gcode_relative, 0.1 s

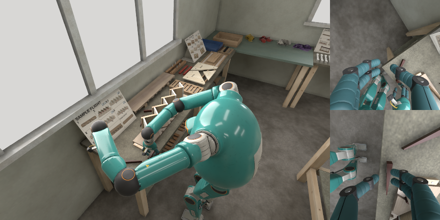R 364 158 54, 4 -13 -99, 99 17 2, 25, tips 0 -22 145, 12 20 147, -12 20 147. L 447 405 237, -1 1 -100, 76 -65 -1, 21, tips 0 20 146, 12 -19 147, -12 -18 146. Base. Camera -98 733 1064, 40 -65 -65, -86 -52 -1

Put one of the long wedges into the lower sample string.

T1 G91 G1 X3.2 Y1.7 Z0.9 A0.3 B0.4 C-2.0 S25.3
